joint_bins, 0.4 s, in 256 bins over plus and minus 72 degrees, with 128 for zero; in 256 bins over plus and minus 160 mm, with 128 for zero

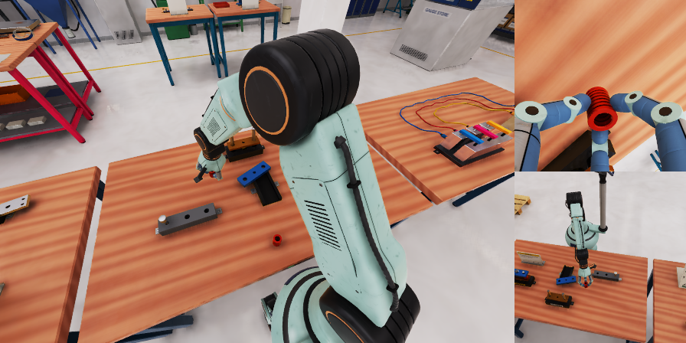R joints -20 29 105 -4 22 6, 533 194 81, 31 11 -94, 90 27 33, 23, tips 0 -20 146, 17 10 146, -17 9 146. Torso joints 312. Base. Head -20 52. Camera 40 184 658, 58 -21 -78, -35 -94 0

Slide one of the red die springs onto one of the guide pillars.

134 125 129 127 124 127 15 128 128 128 128 128 128 128 128 128 128 128 128 128 128 128
